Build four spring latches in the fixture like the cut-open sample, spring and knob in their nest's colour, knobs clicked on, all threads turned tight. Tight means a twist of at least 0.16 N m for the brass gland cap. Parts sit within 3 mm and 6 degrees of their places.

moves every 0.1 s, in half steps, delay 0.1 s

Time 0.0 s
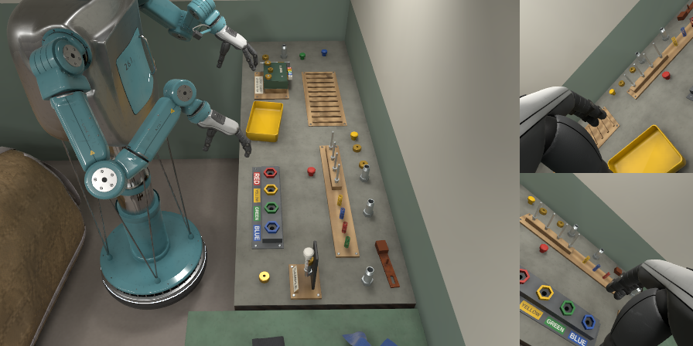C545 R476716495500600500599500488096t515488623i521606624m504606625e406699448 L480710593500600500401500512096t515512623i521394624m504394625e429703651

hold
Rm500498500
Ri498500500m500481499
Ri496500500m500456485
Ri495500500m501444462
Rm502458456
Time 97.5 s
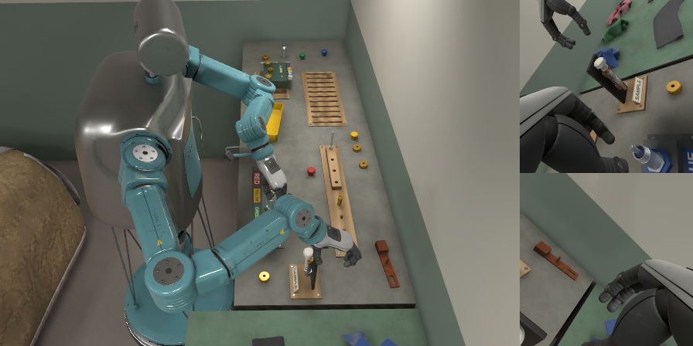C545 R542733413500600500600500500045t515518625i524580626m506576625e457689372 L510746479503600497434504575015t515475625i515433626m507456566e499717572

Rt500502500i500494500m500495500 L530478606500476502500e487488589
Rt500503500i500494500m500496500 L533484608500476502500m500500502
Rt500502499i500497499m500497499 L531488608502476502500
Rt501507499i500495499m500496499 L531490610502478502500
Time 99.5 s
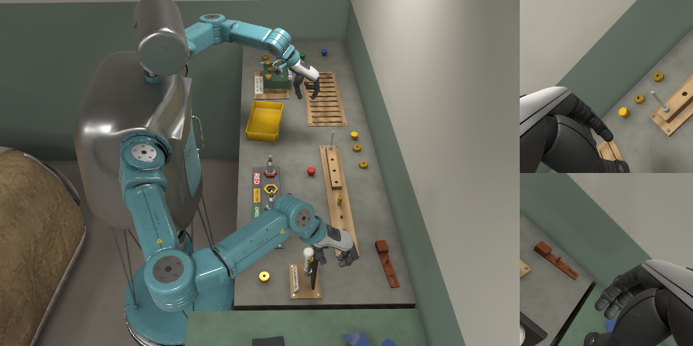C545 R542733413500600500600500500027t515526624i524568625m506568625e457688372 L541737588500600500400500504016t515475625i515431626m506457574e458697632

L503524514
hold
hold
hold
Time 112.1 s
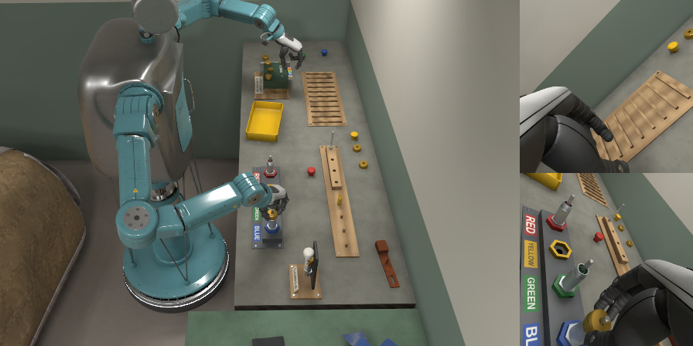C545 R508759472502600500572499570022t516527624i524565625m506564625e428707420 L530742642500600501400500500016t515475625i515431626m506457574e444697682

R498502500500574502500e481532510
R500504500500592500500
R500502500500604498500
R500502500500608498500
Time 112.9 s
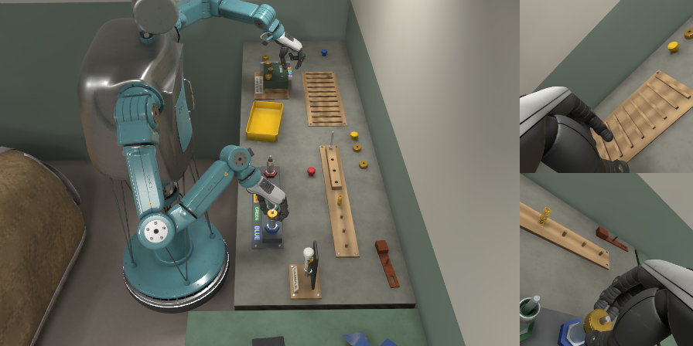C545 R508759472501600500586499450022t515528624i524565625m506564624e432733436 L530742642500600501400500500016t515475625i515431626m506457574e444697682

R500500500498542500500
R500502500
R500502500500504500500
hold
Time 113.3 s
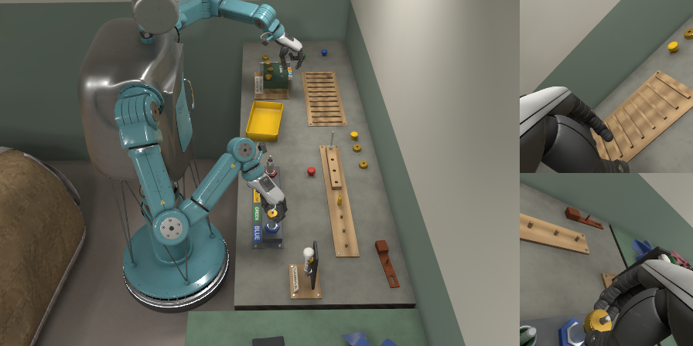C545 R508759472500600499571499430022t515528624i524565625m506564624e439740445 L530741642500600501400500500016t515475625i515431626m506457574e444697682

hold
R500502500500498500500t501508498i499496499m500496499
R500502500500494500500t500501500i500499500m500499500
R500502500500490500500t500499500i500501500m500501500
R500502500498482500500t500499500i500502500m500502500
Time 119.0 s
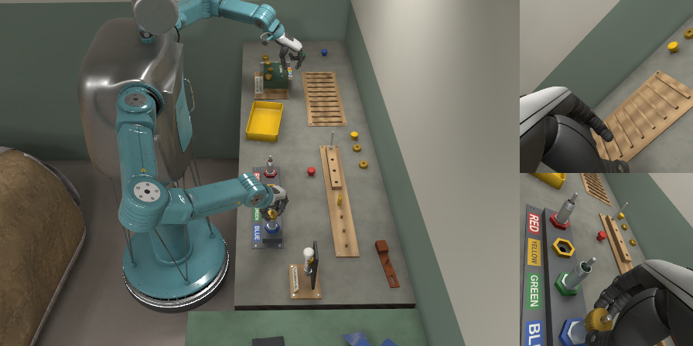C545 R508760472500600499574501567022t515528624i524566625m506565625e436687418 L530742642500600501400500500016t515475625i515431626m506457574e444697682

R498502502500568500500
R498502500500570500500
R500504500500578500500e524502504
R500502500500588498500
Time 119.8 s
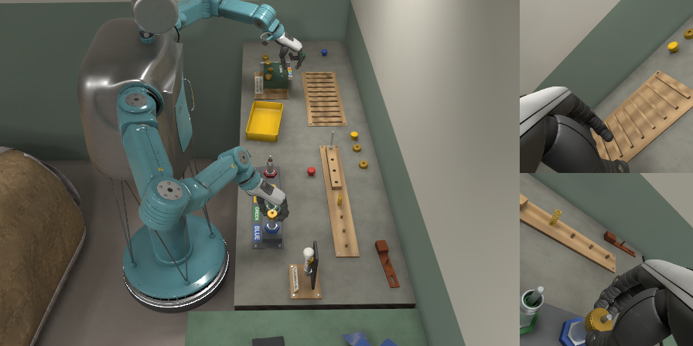C545 R507760472500600501590500456022t515528624i524566625m506565625e446690421 L530741642500600501400500500016t515475625i515431626m506457574e444697682

R500502500498616500500e599524562
R500502500498616502500
R500502500498606502500
R500502500498586502500e545518543
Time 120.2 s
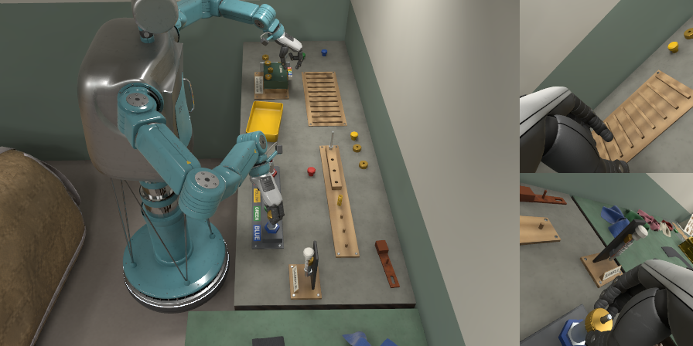C545 R508760472501600500529500404022t515528624i524566625m506565625e466694432 L530742642500600501400500500016t515475625i515431626m506457574e444697682

R500502500500558502500
R500502500500528502500e515496513
hold
hold
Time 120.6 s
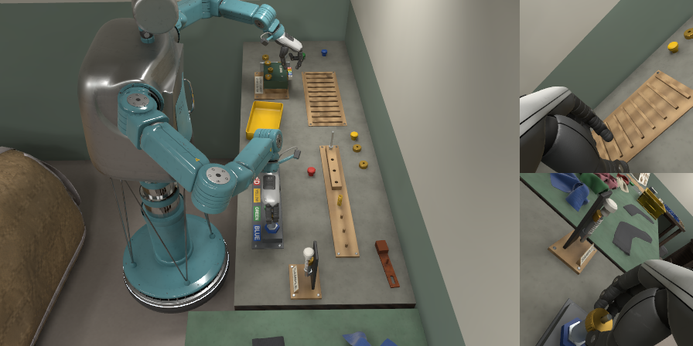C545 R508760472501600500495500400022t515528624i524566625m506565625e472697438 L530742642500600501400500500016t515475625i515431626m506457574e444697682

hold
R500502500500498500500t501508498i499496499m500496499
R500502500500494500500t501500500i500500501m500499500
R500502500500488502500t500499500i500501500m500501500
R500502500500480502500t500499500i500502500m500502500
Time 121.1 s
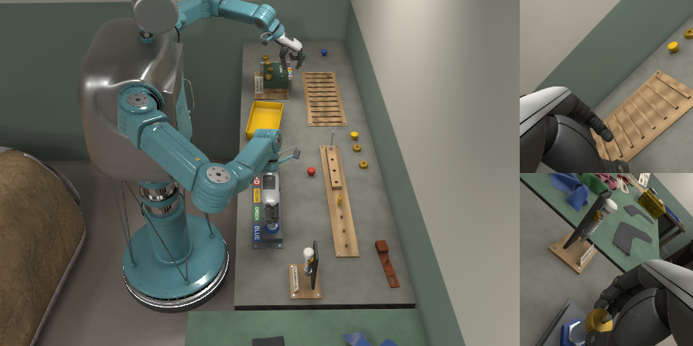C545 R508760472501600500496500400024t515527624i524566625m506565626e472696438 L530742642500600501400500500016t515475625i515431626m506457574e444697682

R500500500500462502500t500499500i500503500m500503500
R500500500500440500500t500498500i500503500m500503500
R500500500500414500500t500497500i500501500m500503500
R500500500500392500500e433472445
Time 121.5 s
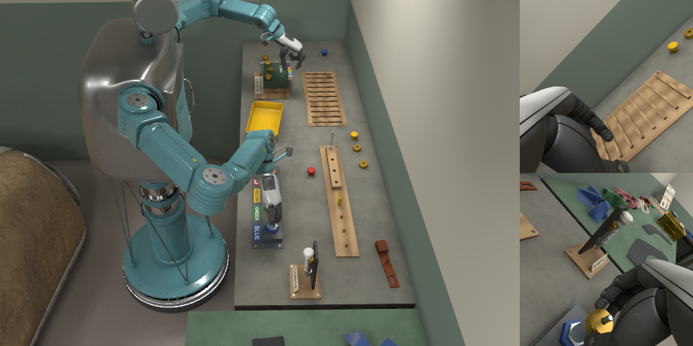C545 R508760472500600500523500403029t515525625i524569625m506568626e469695435 L530742642500600501400500500016t515475625i515431626m506457574e444697682

R500498500500382500500m500502500
R500498500500380502500i500501500
R500500500500378502500
R502498500502380500500t500501500
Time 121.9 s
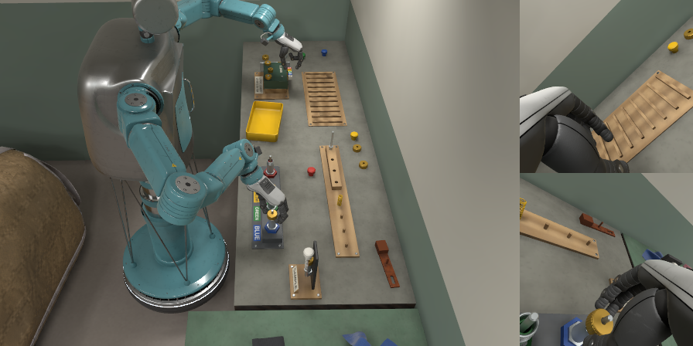C545 R508760472499600499586500449032t515523625i524569625m506570626e453690424 L530742642500600501400500500016t515475625i515431626m506457574e444697682

R500498498502396500500
R500498498502412500500
R502500500502420500500
R504500500502426500500
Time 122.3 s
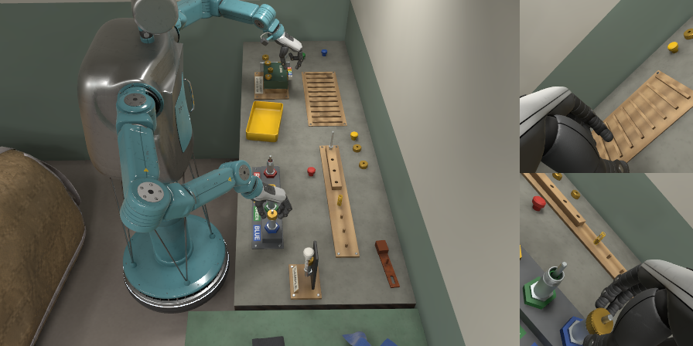C545 R507760472499600499598501522032t515523625i524570625m506571626e436687418 L530742642500600501400500500016t515475625i515431626m506457574e444697682

R502500498502430500500
R502498498502432500500
R502498500500430500500e524492504
R500500502500426500500
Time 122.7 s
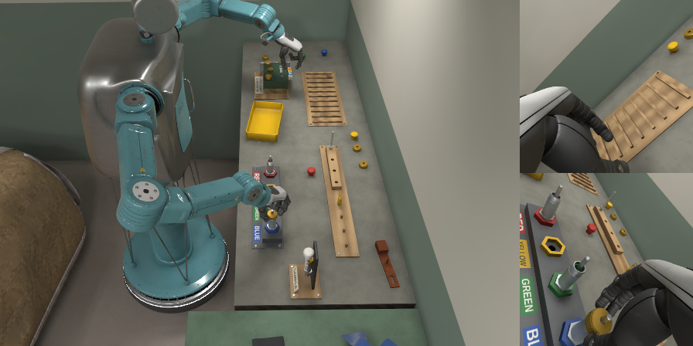C545 R508760472500600500571501571032t515524625i524570625m506571626e437686418 L530741642500600501400500500016t515475625i515431626m506457574e444697682

R500500502500424500500
R498500502502416500500
R500500502502400500500
R500500502500386500500
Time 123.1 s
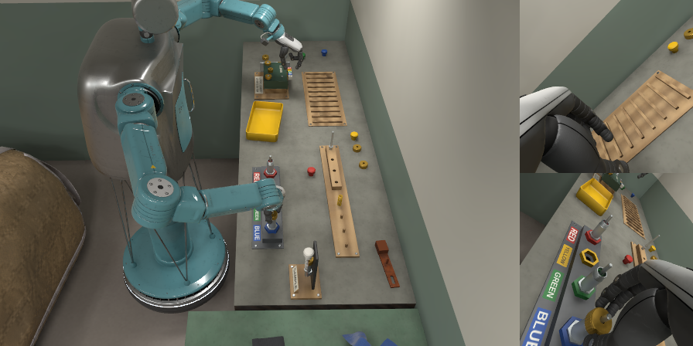C545 R508760472500600499530501596032t515524625i524570625m506571626e444686420 L530741642500600501400500500016t515475625i515431626m506457574e444697682

R500500504500380500500
R500500502500378500500
R500500500500378500500e587504561
R500500500498378500500
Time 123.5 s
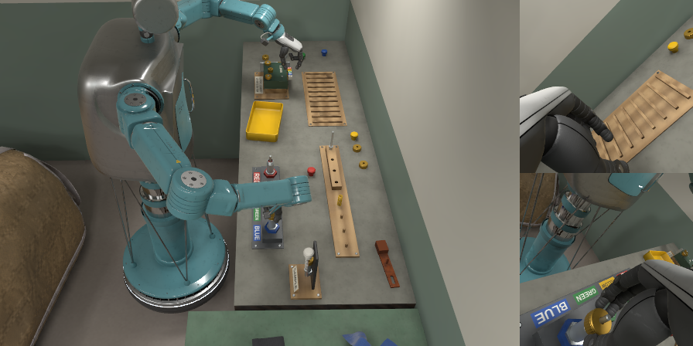C545 R508760472500600501449500586032t515524625i524570625m506571626e462689429 L530742642500600501400500500016t515475625i515431626m506457574e444697682

R500500500498378500500e569488561
R500502500498378500500
R500500498498378498500e542484545
R500500500498384498500
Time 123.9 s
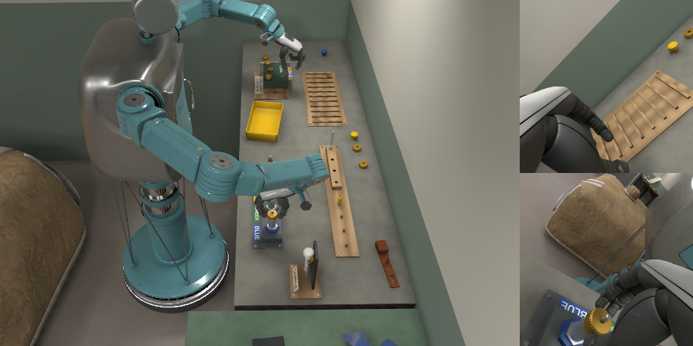C545 R508760472500600501401500517032t515524625i524570625m506571626e476688441 L530742642500600501400500500016t515475625i515431626m506457574e445697682

R500498500498404500500
R500500500498430500500
R500500500500464500500
R500500500500488500500
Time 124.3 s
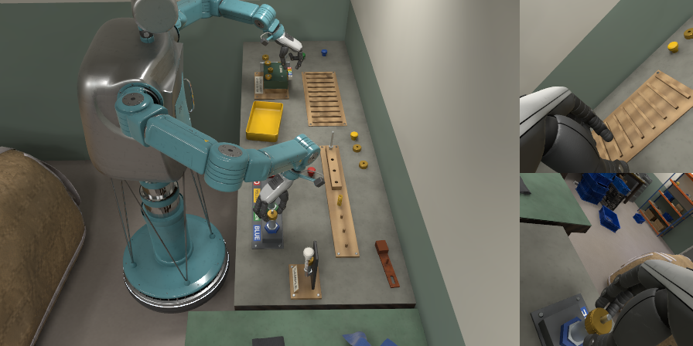C545 R508760472500600500413500450032t515524625i524570625m506571626e480686446 L530742642500600501400500500016t515475625i515431626m506457574e444697682

hold
hold
R498502498500504500500t500505500i500496500m500495500
R496502498500506500500t500506500i500495500m500494500
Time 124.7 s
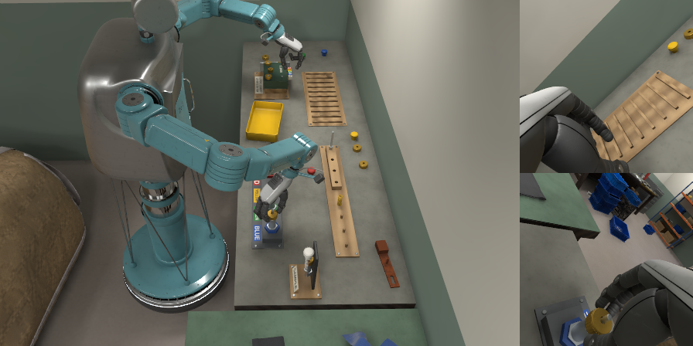C545 R508760472500600500416500445032t515524625i524570625m506571626e480686446 L530742642500600501400500500016t515475625i515431626m506457574e444697682

R498500498500506500500i500495500m500494500
R500500500500508500500t500500499i500495500m500494500
R500500500500528500500t500504499i499498500m500498499e500498498
R500502500500552500500t501511497i499497499m500496498
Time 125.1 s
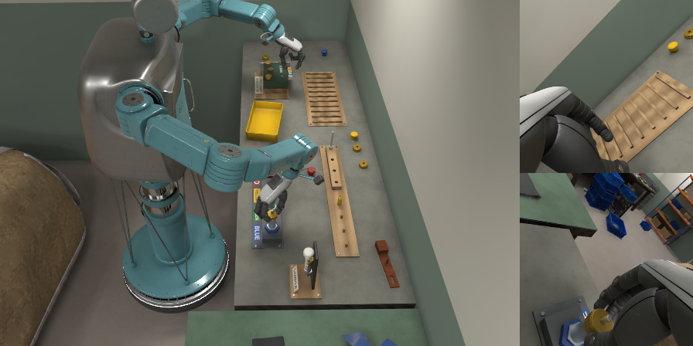C545 R508760472500600500414500449025t515526625i524566626m506565626e479686445 L530742642500600501400500500016t515475625i515431626m506457574e444697682

R500502500500580500500t502518496i499495498m500494497
R500502500500602500500t502518495i499493498m500493497
R500502500500612500500m499492497e469508466
R500502500500612500500
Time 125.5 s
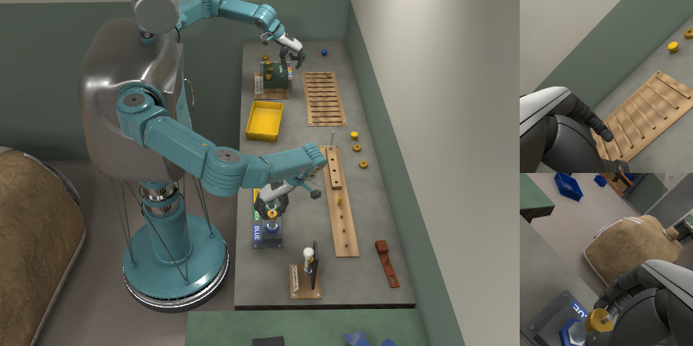C545 R508760472500600500400500499022t515528624i524565625m507565626e477688442 L530742642500600501400500500016t515475625i515431626m506457574e444697682

R500502500500612498500
R500502500500612498500t502516496e437500445
R498502500500612500500
R500502500502612500500
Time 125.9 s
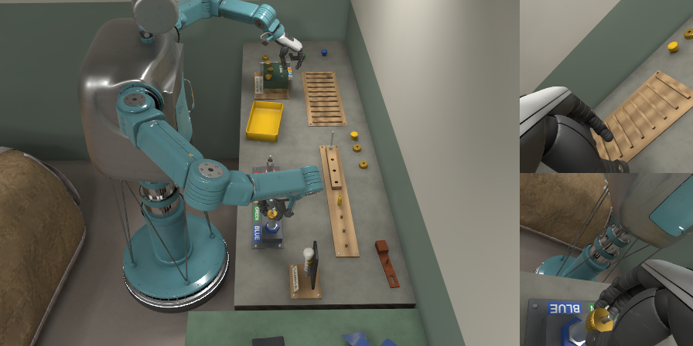C545 R508760472500600499430501572022t515528624i524565625m506565625e467689433 L530741642500600501400500500016t515475625i515431626m506457574e444697682

R500502500502612500500
R500502500500612500500e412488455
R498502500500606500500
R500502500500598498500
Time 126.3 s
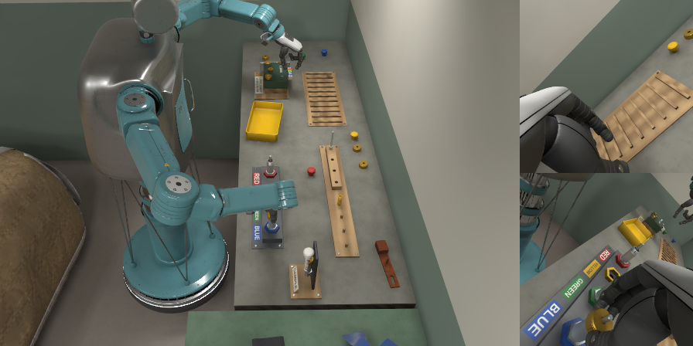C545 R508760472500600499504501600022t515528624i524565625m506565625e450687422 L530742642500600501400500500016t515475625i515431626m506457574e444697682

R500502498500588498500
R500502500500576500500
R500502500500568500500
R500502500500566500500
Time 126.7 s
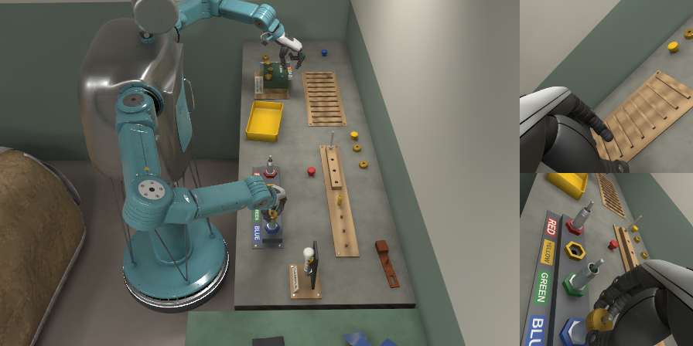C545 R508760472500600499562501578022t515528624i524565625m506565625e437686418 L530741642500600501400500500016t515475625i515431626m506457574e444697682

R498502500500568500500
R500502500500570500500
R500502500500570500500
R500504500500580500500
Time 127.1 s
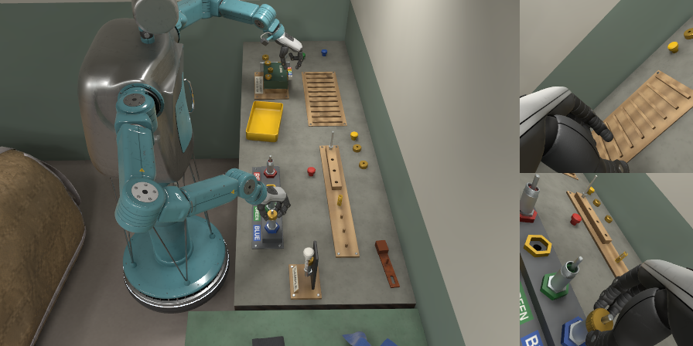C545 R507760472500600499591501541022t514528624i524565625m506565625e434687417 L530742642500600501400500500016t515475625i515431626m506457574e444697682

R500502500500592500500
R500502500500602498500e572512522
R500502500500610500500
R500502498498614500500
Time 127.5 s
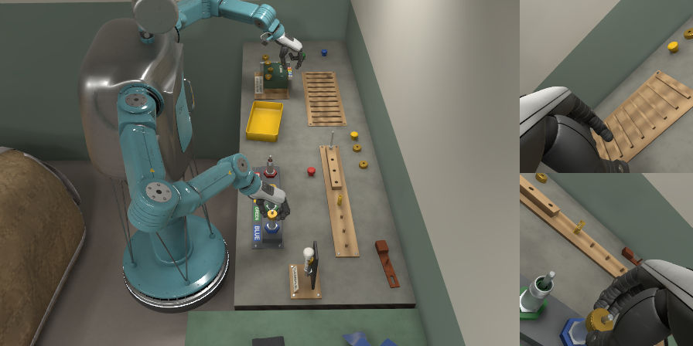C545 R507761472500600500598500480022t514528624i524565625m506565625e443689420 L530741642500600501400500500016t515475625i515431626m506457574e444697682

R500502498498614502500t503516496i498492498e605524558
R500502500498614502500
R500502500498614502500
R500502500498602502500e560524553
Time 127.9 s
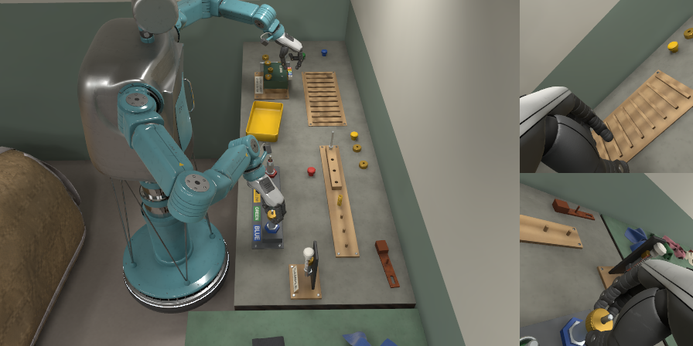C545 R508761472501600501554501416022t515528625i523565625m506564625e462693430 L530742642500600501400500500016t515475625i515431626m506457574e444697682

R498502500498582502500
R498502500498554502500e528502526
R500502500498524502500
hold
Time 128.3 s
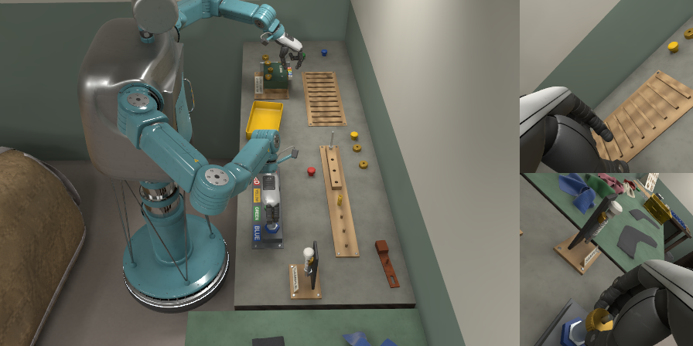C545 R508761472501600500498500400022t515528625i523565626m506564625e471697438 L530742642500600501400500500016t515475625i515431626m506457574e444697682

hold
hold
Rt501512497i500494498m500495498
R500502500500496500500t500503499i500498499m500499499
R500502500500488500500t500499500i500501500m500501500
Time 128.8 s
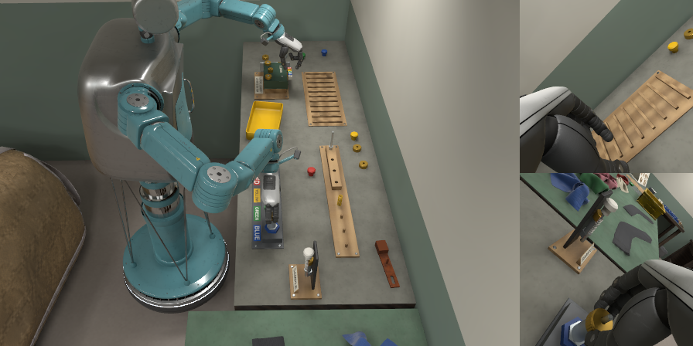C545 R508761472500600500496500400023t515527625i524565625m506565625e472696439 L530742642500600501400500500016t515475625i515431626m506457574e444697682

R500500500500480500500t500499500i499502500m500501500
R500500500500462500500t500498500i499502500m500502500
R500500500500440500500t500498500i500502500m500503500
R500500498500414500500t500496500i500504500m500505500
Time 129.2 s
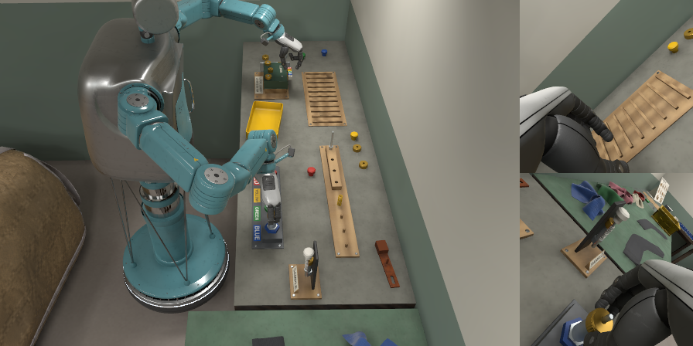C545 R508761472500600500516500401027t516525625i523568625m506567625e471696437 L530742642500600501400500500016t515475625i515431626m506457574e444697682

R500500498500392502500i500503500e433472445
R500498500500382502500t500498500m500502500
R500498500502380500500
R500500500502378500500t500501500i501500500m501500500
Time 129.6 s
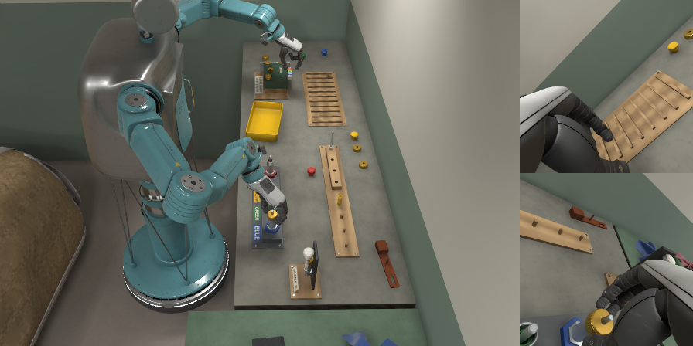C545 R508761472499600500580500440033t515522625i523571625m506571625e458691427 L530741642500600500400500500016t515475625i515431626m506457574e444697682

R500498500502380500500
R502498500502396500500
R502498498502412500500
R502500498502420500500
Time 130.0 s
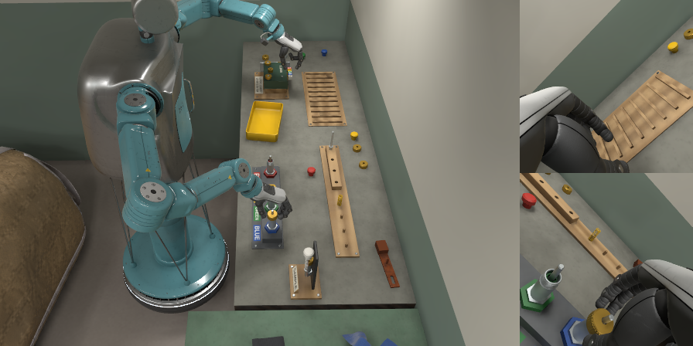C545 R507761472499600499599501515033t516523625i524571625m507571625e438688418 L530741642500600501400500500016t515475625i515431626m506457574e444697682

R502500498502426498500
R502500500502430498500
R502500500500432500500e516488501
R502500500500432500500
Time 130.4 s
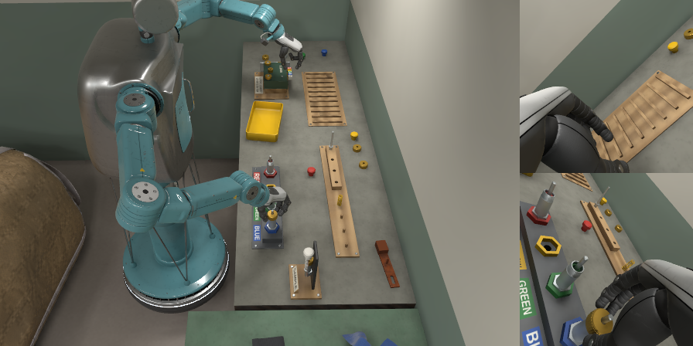C545 R508761472500600500578500562032t516523625i524571625m507571625e434687417 L530741642500600501400500500016t515475625i515431626m506457574e444697682

R502498500500426500500
R498500502500422500500
R500498502500416500500
R500500502500400500500
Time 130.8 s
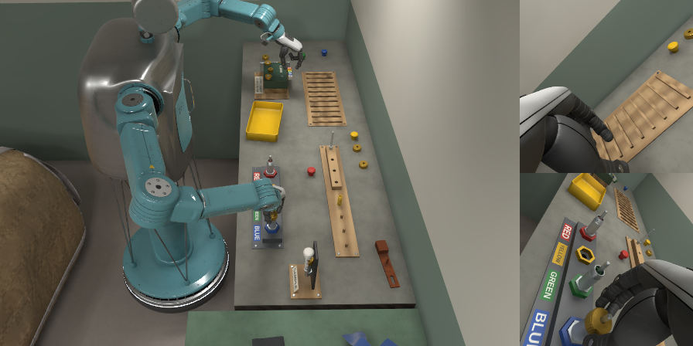C545 R508761472500600499537501593032t516523625i524571625m507571625e441685419 L530741642500600501400500500016t515475625i515431626m506457574e444697682

R500500502502386500500
R500500504502380500500
R500500502500378500500
R500500502498378500500
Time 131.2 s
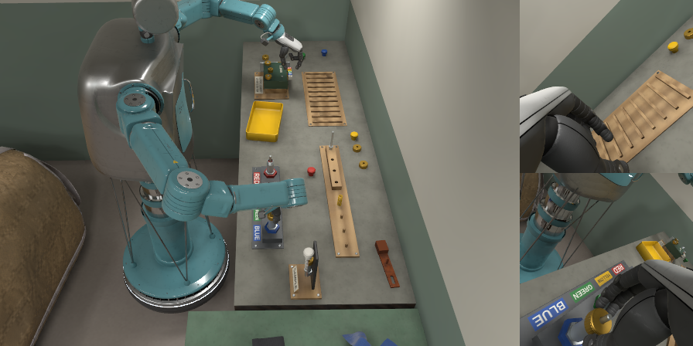C545 R508760472500600501459500591032t516523625i524571625m507571625e457688426 L530742642500600501400500500016t515475625i515431626m506457574e444697682

R500500500498378500500e577500562
R500502500498378500500e567488561
R500500498498378500500
R500500498498378500500e540486545
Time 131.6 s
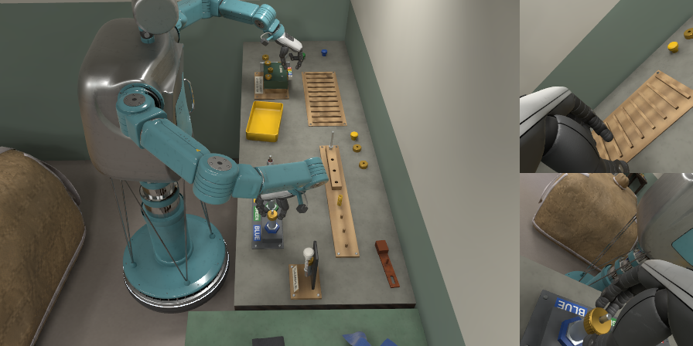C545 R508760472500600501401500517032t516523625i524571625m507571625e476688441 L530741642500600501400500500016t515475625i515431626m506457574e444697682

R500500498498384498500
R500500500498404498500
R500500500498430500500
R500500500500464500500
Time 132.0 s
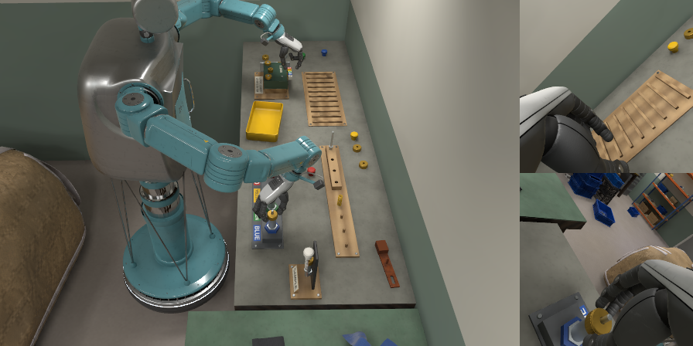C545 R508760472500600500411500454032t516523625i524571625m507571625e479686445 L530742642500600501400500500016t515475625i515431626m506457574e444697682

hold
R500500498500500500500
R500500500
hold
hold
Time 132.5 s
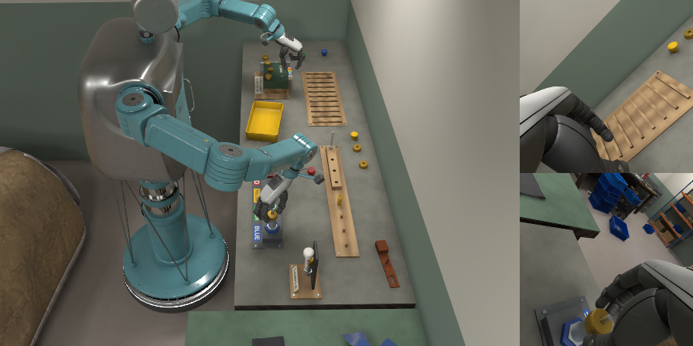C545 R508760472500600500416500445032t516523625i524571625m507571625e480686446 L530742642500600501400500500016t515475625i515431626m506457574e444697682

hold
R500502500
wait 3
R498500500500502500500t500505500i500496500m500496500
R498500498500504500500t500506500i500495500m500495500
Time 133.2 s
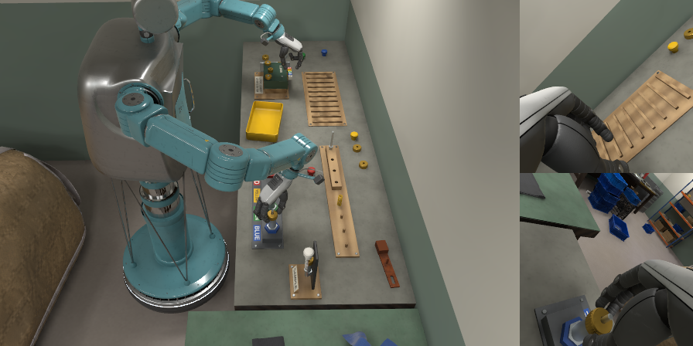C545 R508761472500600500416500446032t516523625i524571625m507571625e480686446 L530742642500600501400500500016t515475625i515431626m506457574e444697682

R498500498500504500500i500495500m500495500
R500500500500508500500t499500500i500495500m500495500
R500500500500528500500i500499500m500495500e500498498
R500502500500554500500t500506498i499498499m500499499
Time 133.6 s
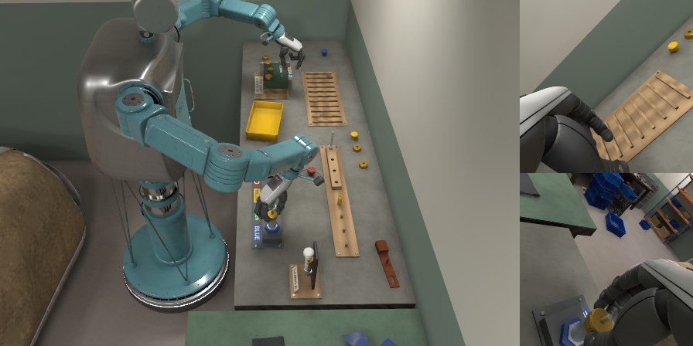C545 R507761472500600500413500451025t515526625i524566626m507565626e479686445 L530742642500600501400500500016t515475625i515431626m506457574e444697682

R500502500500582500500t502513497i499496499m500497498
R500502500500600500500t503517495i499494498m499495497e478510476
R500502500500610500500t503516496
R500502500500612500500i499493498m499494498
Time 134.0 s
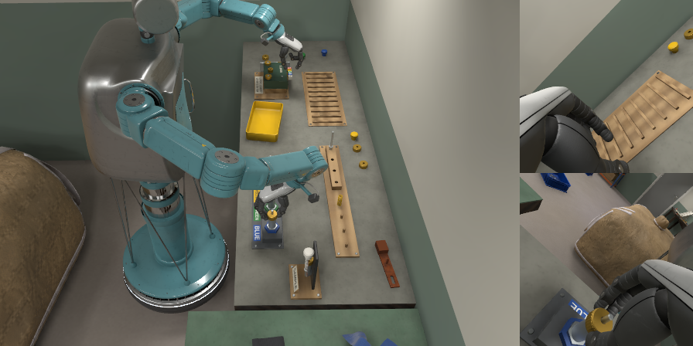C545 R508761472500600500400500509022t515528624i524566625m506565625e477688443 L530741642500600501400500500016t515475625i515431626m506457574e444697682

R500502500500612500500t503516496i499492498m500493498e448502450
R498502498500612500500
R498502500500612500500
R498502498500612500500
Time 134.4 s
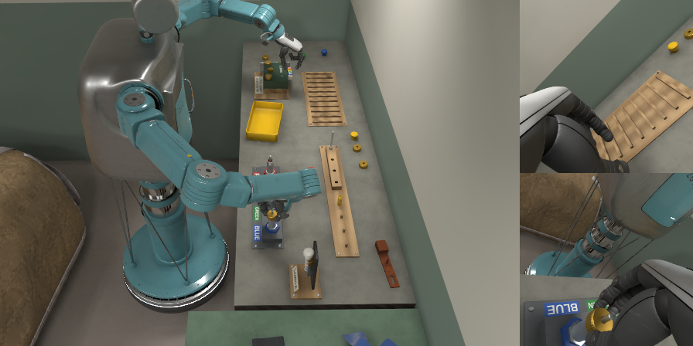C545 R508761472500600500438500578022t515528624i524565625m506565625e467688433 L530742642500600501400500500016t515475625i515431626m506457574e444697682

R498502498500612500500e414492449
R498502500500612498500
R498502500500606498500
R498502498500598500500
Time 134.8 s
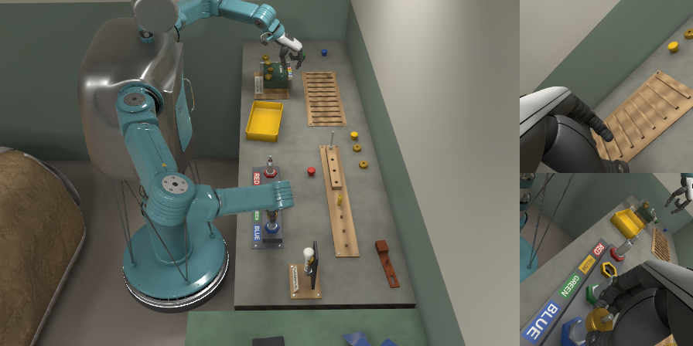C545 R508761472500600499513501599022t515528624i525565625m506565625e450687422 L530742642500600501400500500016t515475625i515431626m506457574e444697682

R498502500500588500500
R498502500500576498500
R498502500500568498500
R498502500500564500500
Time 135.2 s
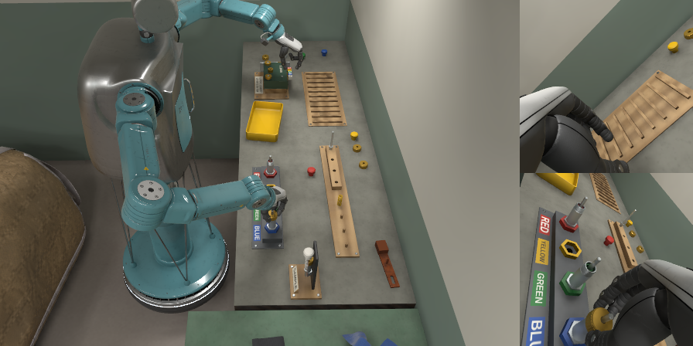C545 R508761472500600500567501574022t515528624i525565625m506565625e437686418 L530742642500600501400500500016t515475625i515431626m506457574e444697682

R498502502500566500500
R498502502500566500500
R498502500500568500500
R498502500500578500500
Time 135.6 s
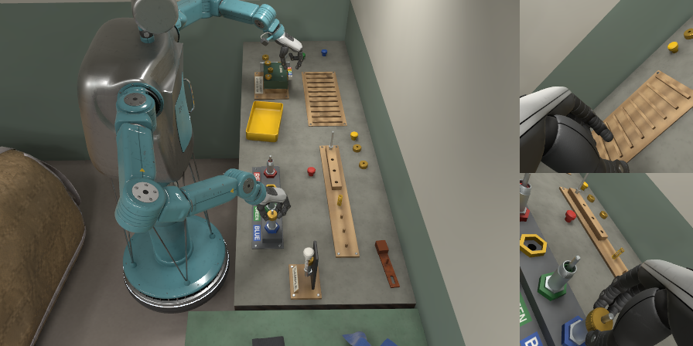C545 R508761472500600500593500536022t515528624i525565625m506565625e434687417 L530742642500600501400500500016t515475625i515431626m506457574e444697682

R500502500500590500500e547508512
R500502502500600500500
R500502502498608500500
R500502500498612500500
